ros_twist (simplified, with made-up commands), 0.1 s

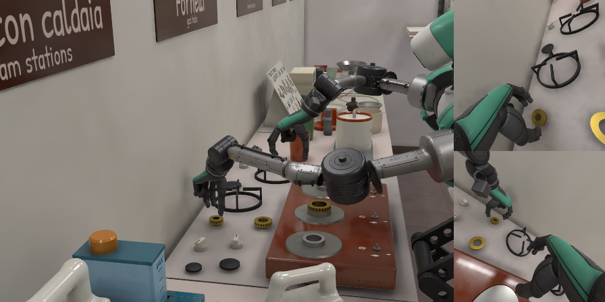R 515 -95 168, 0 1 -100, 99 -11 0, 71, tips 15 3 124, 24 90 125, 6 90 125, -10 41 64, -21 39 59. L 701 54 54, 0 0 -100, -62 79 0, 53, tips 15 -13 124, 24 -81 125, 6 -81 125, -10 -40 66, -21 -39 60. Base. Camera 327 1400 644, 23 -93 -29, -97 -23 -3

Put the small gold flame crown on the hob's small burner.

right_twist: {linear: {x: 0.111, y: -0.195, z: 0.049}, angular: {x: -0.01, y: 0.01, z: -0.45}}
right_gripper: {position: 0.071}
right_thumb: {thumb_x: 0.000, thumb_y: 0.000, thumb_z: 0.000}
right_index: {index_x: 0.000, index_y: 0.000, index_z: 0.000}
right_middle: {middle_x: 0.000, middle_y: 0.000, middle_z: 0.000}
right_ring: {ring_x: 0.000, ring_y: 0.000, ring_z: 0.014}
right_little: {little_x: 0.000, little_y: 0.000, little_z: 0.000}
left_twist: {linear: {x: 0.003, y: -0.003, z: -0.012}, angular: {x: -0.03, y: 0.02, z: 0.00}}
left_gripper: {position: 0.054}
left_thumb: {thumb_x: 0.000, thumb_y: 0.000, thumb_z: 0.000}
left_index: {index_x: 0.000, index_y: 0.000, index_z: 0.000}
left_middle: {middle_x: 0.000, middle_y: 0.000, middle_z: 0.000}
left_ring: {ring_x: 0.000, ring_y: 0.000, ring_z: 0.000}
left_little: {little_x: 0.000, little_y: 0.000, little_z: 0.000}
cmd_vel: {linear: {x: 0.000, y: 0.000}, angular: {z: 0.00}}
